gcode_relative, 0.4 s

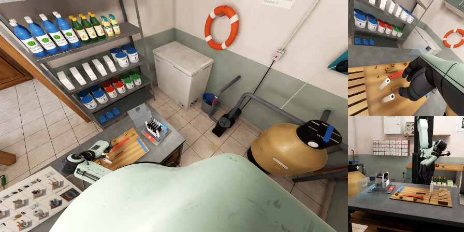R 588 125 146, 1 0 -100, 62 -78 1, 30, tips 20 32 149, 31 81 150, 8 81 150, -13 48 80. Base. Camera 83 -48 940, 43 -39 -82, -67 -74 0

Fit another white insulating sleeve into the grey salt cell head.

G91 G1 X-15.3 Y33.1 Z-7.0 A-0.4 B0.2 C-2.4 S30.2
